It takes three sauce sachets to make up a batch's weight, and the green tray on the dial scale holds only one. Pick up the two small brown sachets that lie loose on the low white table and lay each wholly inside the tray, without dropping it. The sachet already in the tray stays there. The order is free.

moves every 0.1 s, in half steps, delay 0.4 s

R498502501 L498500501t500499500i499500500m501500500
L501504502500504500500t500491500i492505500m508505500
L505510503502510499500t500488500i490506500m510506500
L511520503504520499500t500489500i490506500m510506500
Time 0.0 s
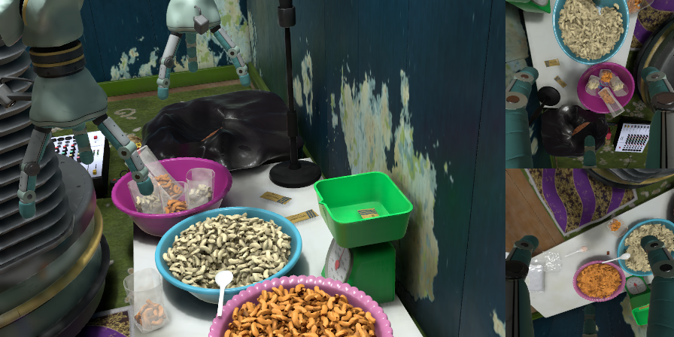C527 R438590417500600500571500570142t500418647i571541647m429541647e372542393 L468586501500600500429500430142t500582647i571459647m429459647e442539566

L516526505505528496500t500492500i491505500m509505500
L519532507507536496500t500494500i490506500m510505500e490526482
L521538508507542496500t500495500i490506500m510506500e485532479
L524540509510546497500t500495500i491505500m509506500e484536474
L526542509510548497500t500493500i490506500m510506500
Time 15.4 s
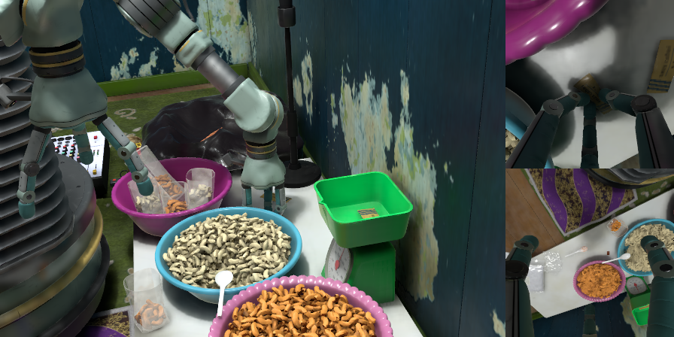C527 R438590417500600500571500570142t500418647i571541647m429541647e372541393 L492668513500600500513501599009t500523647i507496647m494497647e446558523

L499504502t500491497i487507491m513506491
Li487506492
Lm513504493
hold
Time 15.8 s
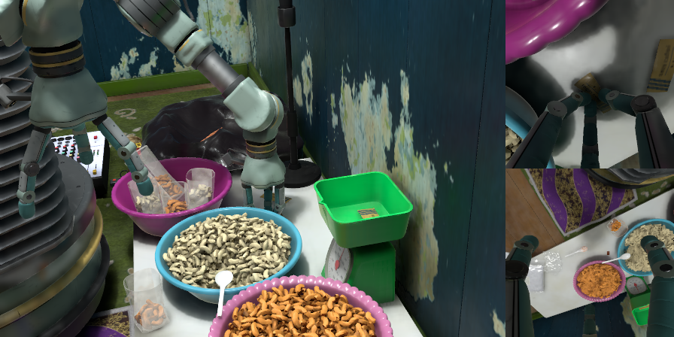C527 R438590417500600500571500570142t500418647i571541647m429541647e372542393 L492668513500600500513501599005t500520646i506498648m495499648e446558524

hold
L500486500
L501470502
L501444502
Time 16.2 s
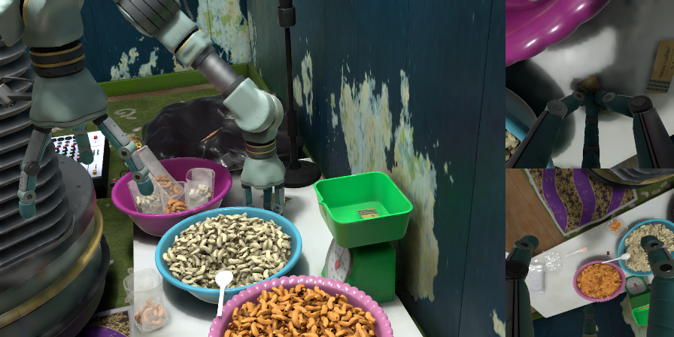C527 R438590417500600500571500570142t500418647i571541647m429541647e372541393 L492668513500600500513500599002t500517645i506500647m495501647e446558524

L501424502
L500398500
L499380498
L501368489499506498500t500497499
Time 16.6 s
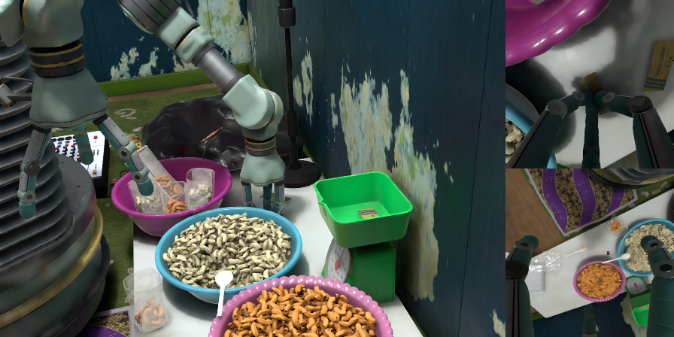C527 R438590417500600500571500570142t500418647i571541647m429541647e372541393 L492666513500600500513500599002t500516645i506500647m495501647e446558528

L503368476501514498500m513503493
L507390456505526494500
L510418438506536492500
L510450436506536492500t500500502i494499500m505498500
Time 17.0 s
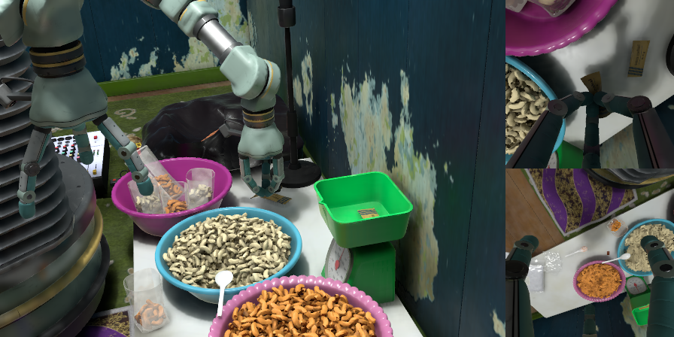C527 R438590417500600500571500570142t500418647i571541647m429541647e372541393 L492649513500600500513500599001t500515644i506501647m495502647e447550545

L509474455502526493500i498497500m502496500
L504490480t500499502
Lt500497501
L500500500500500500500t500496500
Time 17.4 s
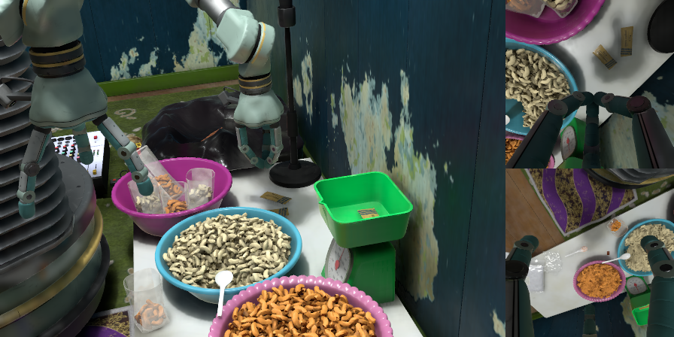C527 R438590417500600500571500570142t500418647i571541647m429541647e372541393 L494632506504600502527497596001t500514644i506501647m495502647e452540553

Lt500495500
Lt500495500
Lt500495500
L499504502500498500500t500503500i504496499m495496499
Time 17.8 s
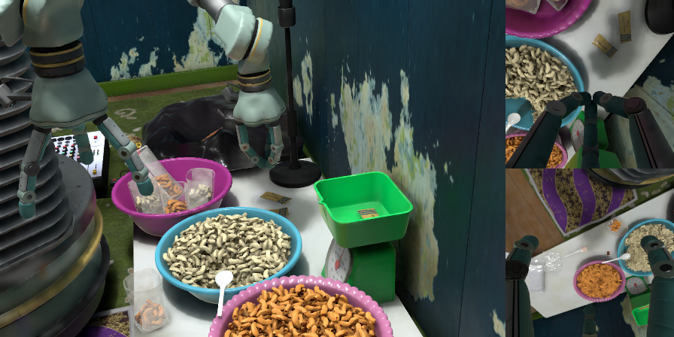C527 R438590417500600500571500570142t500418647i571541647m429541647e372542393 L495629502506600502535496593001t500512647i507498648m494498648e453540551

L500516513500492500500t500512499i512493498m488492498
L499532525498486501500t500520499i518489498m481489498
L500550540498478501500t500520500i519489500m481489500
L499562551496472501500
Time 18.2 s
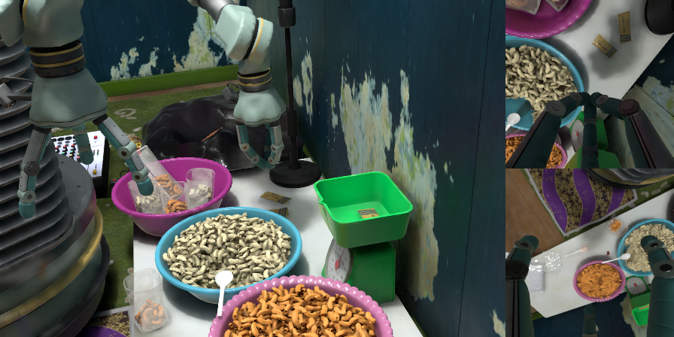C527 R438590417500600500571500570142t500418647i571541647m429541647e372542393 L495629502506600503535495594000t500509647i507497648m494497648e453540551

L499570557496468501500
L501572558496466501500
L500568556496468501500
L500562548496472501500
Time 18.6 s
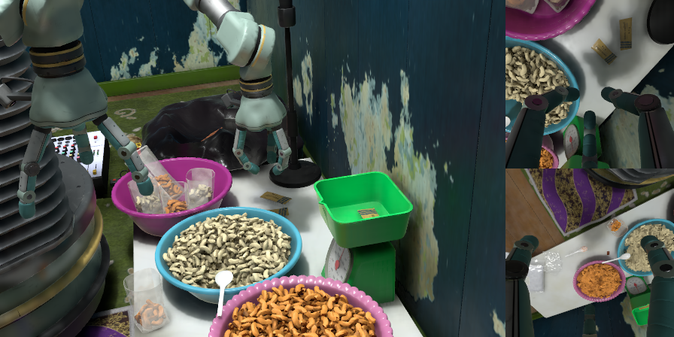C527 R438590417500600500571500570142t500418647i571541647m429541647e372541393 L495635506505600502527496596040t500529647i524486646m476486647e452541551

L500550540498478501500
L499538530498484501500
L500522519500490500500
hold
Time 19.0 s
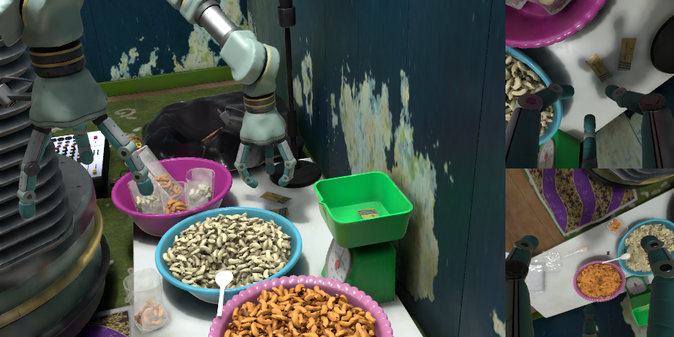C527 R438590417500600500571500570142t500418647i571541647m429541647e372542393 L495647517503600501507499600049t500533647i528484647m472484647e448547550

hold
L500500500
hold
hold
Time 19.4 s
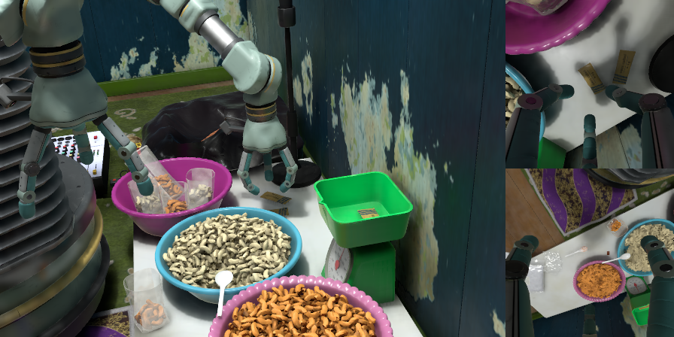C527 R438590417500600500571500570142t500418647i571541647m429541647e372542393 L495652521503600500500500600049t500533647i528484647m472484647e447549548

L500512500
L498528501500498500500
L498548499
L499560498
L499564498500498500500
L500560500
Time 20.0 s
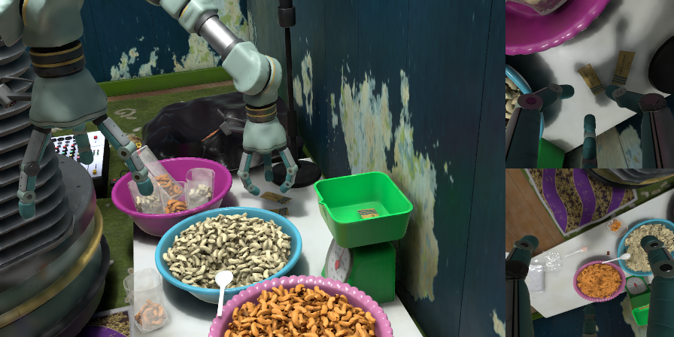C527 R438590417500600500571500570142t500418647i571541647m429541647e372542393 L495654521503600501499499600049t500533647i528484647m472484647e446550547

L500550500
L500538500
L500524500
hold
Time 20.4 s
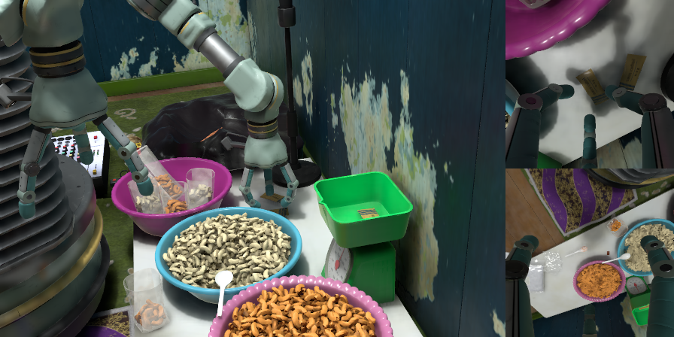C527 R438590417500600500571500570142t500418647i571541647m429541647e372542393 L495662520502600500498500600049t500533647i528484647m472484647e446554539

hold
hold
hold
hold
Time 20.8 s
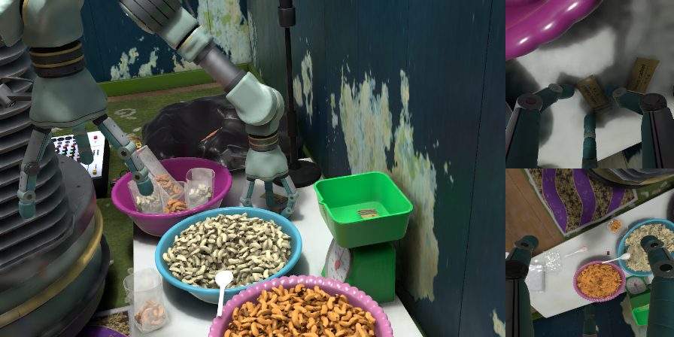C527 R438590417500600500571500570142t500418647i571541647m429541647e372542393 L494668520502600500498500600049t500533647i528484647m472484647e446557526

hold
L502504499
hold
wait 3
Li499499500
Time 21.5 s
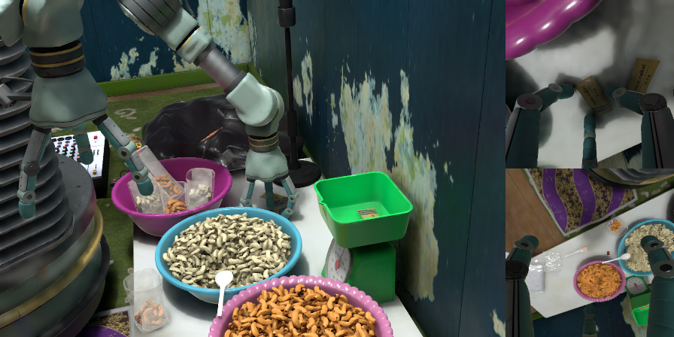C527 R438590417500600500571500570142t500418647i571541647m429541647e372541393 L495668520502600501498500600050t500533647i529484647m472484647e447557524

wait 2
L500504500
Lt500494500i495502500m505503500
hold
Lt500494500m505503500
Lt500494500i496502500m505503500
Lt500494500i496502500m505503500
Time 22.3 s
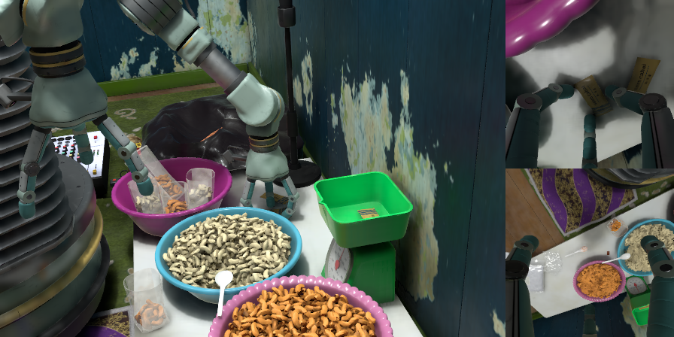C527 R438590417500600500571500570142t500418647i571541647m429541647e372541393 L495668520502600500498500600048t500532647i528484647m472484647e447557523

Lt500494499i496502500m505503499
L501504502t500494499i496502500m505503499
Lt500494500i496502501m505503500
Li496502500
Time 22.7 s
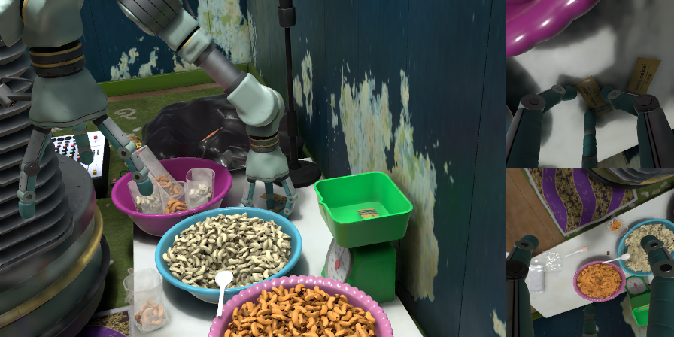C527 R438590417500600500571500570142t500418647i571541647m429541647e372541393 L495668520502600500498500600034t500524647i524486646m479488647e447557523

Lt500496500i496503500m504502500
Lt500495500i496503500m505503500
Lt500495500i496503500m505503500
Lt500495500i496502500m505503500
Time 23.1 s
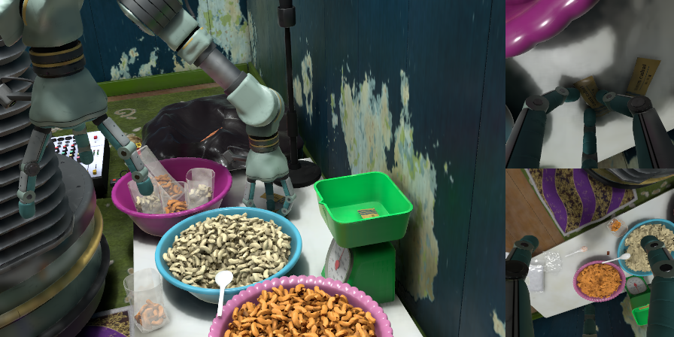C527 R438590417500600500571500570142t500418647i571541647m429541647e372541393 L495668520502600500498500600024t500517647i520488647m483490647e447557523

Lt500495500i496502500m505503500
Lt500494500i496503500m505503500
Li496503500m506504499
L497504497t500499499i496503500m506504499
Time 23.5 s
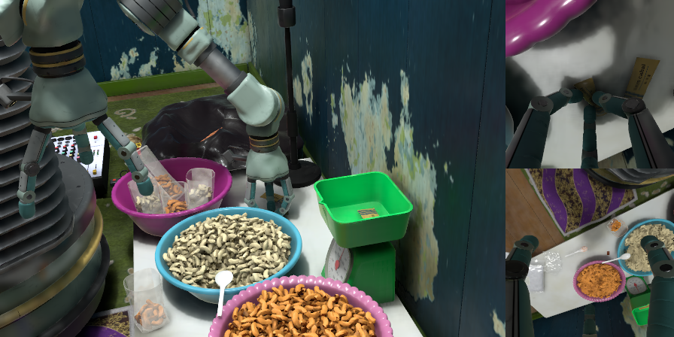C527 R438590417500600500571500570142t500418647i571541647m429541647e372541393 L495668521502600501498499600014t500513647i516491647m488493647e447557523

L497504497i495503500m502502499
Li495503500
L498502501i495503499
Li495503499
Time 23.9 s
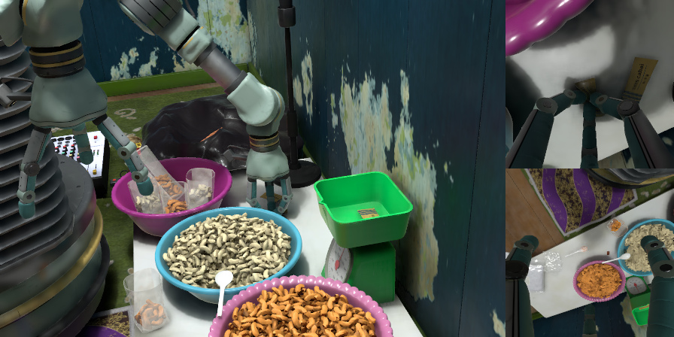C527 R438590417500600500571500570142t500418647i571541647m429541647e372541393 L495668521503600501498499600005t500509648i512493647m492495648e447557523

Li494503499
L500504500
Li494504499
Lt500497498i496503497m503502498
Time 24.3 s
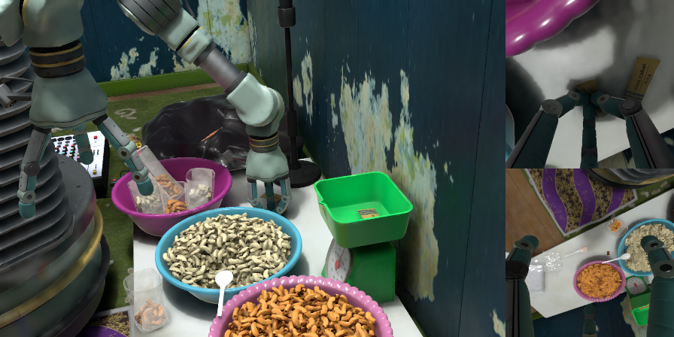C527 R438590417500600500571500570142t500418647i571541647m429541647e372541393 L495668520502600501498499600003t500511647i508495647m493495647e447557524

L498504501t500493497i491505495m508505496
Lt500490495i487507492m511507493
L498502501
Lm509507494
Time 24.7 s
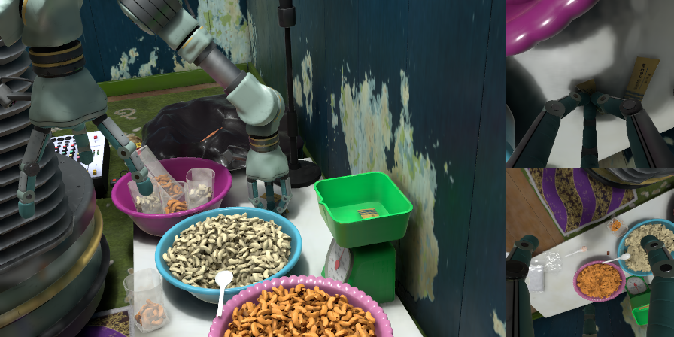C527 R438590417500600500571500570142t500418647i571541647m429541647e372541393 L495668520502600501498500600002t500511647i507496648m493496647e447557524

L501502502
hold
hold
hold
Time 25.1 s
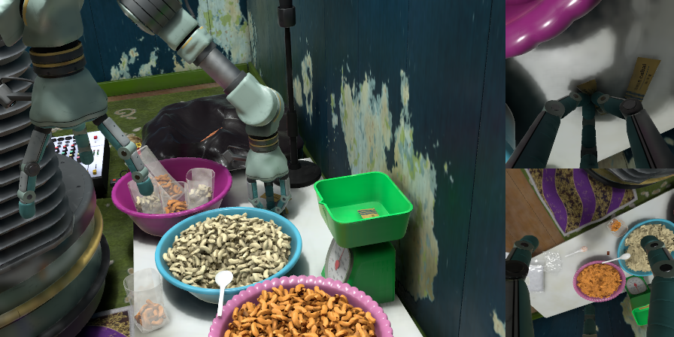C527 R438590417500600500571500570142t500418647i571541647m429541647e372541393 L495668520502600501498500600001t500511647i507497648m496496646e447557525

L502494499
L500482500
L500466500
L498452501
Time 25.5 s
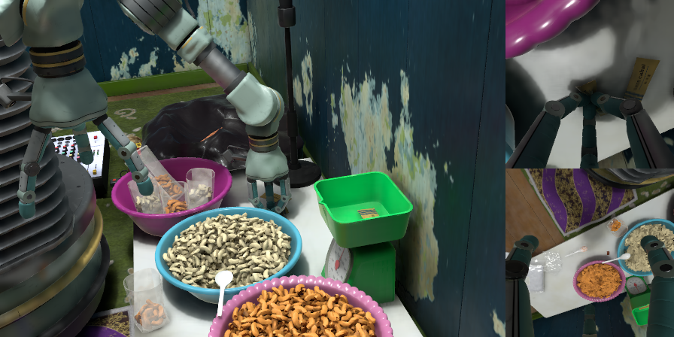C527 R438590417500600500571500570142t500418647i571541647m429541647e372541393 L495668521502600501498499600000t500511647i506496648m496497646e447557525

L498436499
L496422499
L498406499
L497394497498502501500
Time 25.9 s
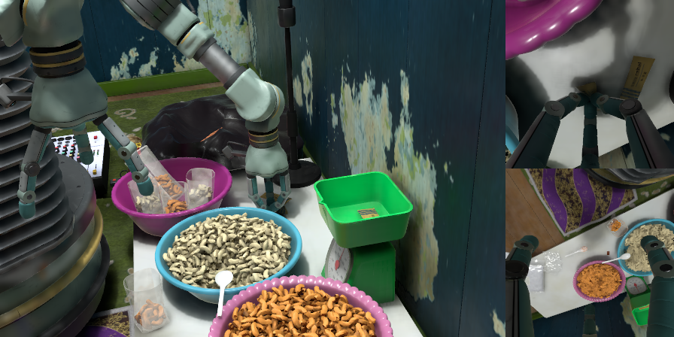C527 R438590417500600500571500570142t500418647i571541647m429541647e372541393 L495665520503600501498499600000t500509646i507495648m496499645e446557531

L501382489499508498500
L502382479501518498500
L508400464505528494500
L513428452506538494500
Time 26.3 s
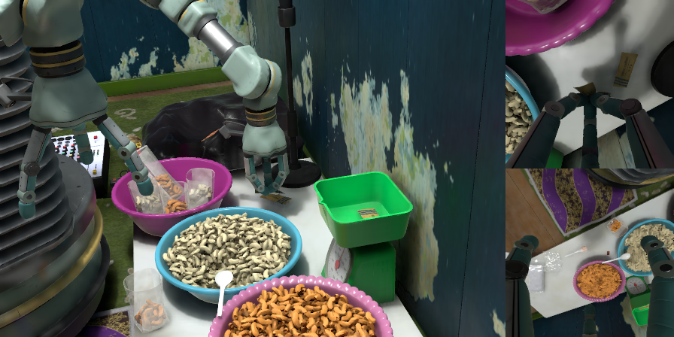C527 R438590417500600500571500570142t500418647i571541647m429541647e372541393 L494650520503600501498499600000t500509646i506495648m497499645e447548550

L517452447506542492500
L520464444508544491500
L519468444508544491500
L518470442507546489500
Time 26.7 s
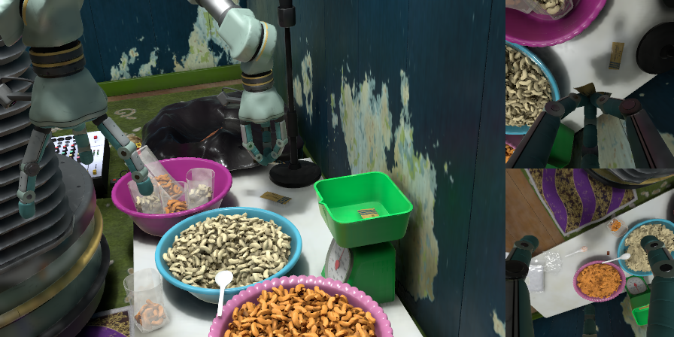C527 R438590417500600500571500570142t500418647i571541647m429541647e372541393 L496632516506600502511497599000t500509646i506495648m496499645e451537558

L519470444507546489500
L519470444507546489500
L519468446508544491500
L519468446507544489500
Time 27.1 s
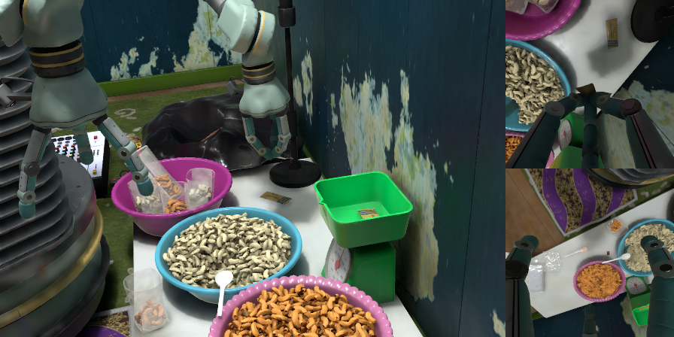C527 R438590417500600500571500570142t500418647i571541647m429541647e372542393 L499627508511599504532493594000t500509646i506495648m496499645e453537555

L519468446507544489500
L519470444507544489500
L519470444508546491500
L519470446508546491500
